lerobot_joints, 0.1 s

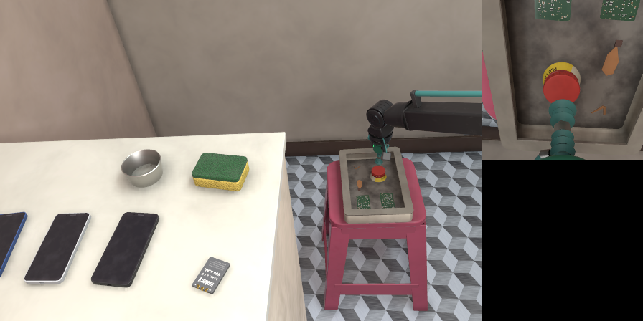R joints -31 69 227 227 0 -69 31, 800 445 529, 0 0 -100, 0 100 0, 40. Torso joints 555. Camera -210 936 1583, 75 -5 -66, -20 -97 -16
{"j1.pos": -30.7, "j2.pos": 69.1, "j3.pos": 226.6, "j4.pos": 226.6, "j5.pos": 0.0, "j6.pos": -69.1, "j7.pos": 30.7, "grip.pos": 100, "t1.pos": 554.8}

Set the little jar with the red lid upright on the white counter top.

{"j1.pos": -30.3, "j2.pos": 68.2, "j3.pos": 232.0, "j4.pos": 232.0, "j5.pos": 0.0, "j6.pos": -68.2, "j7.pos": 30.4, "grip.pos": 100, "t1.pos": 554.7}
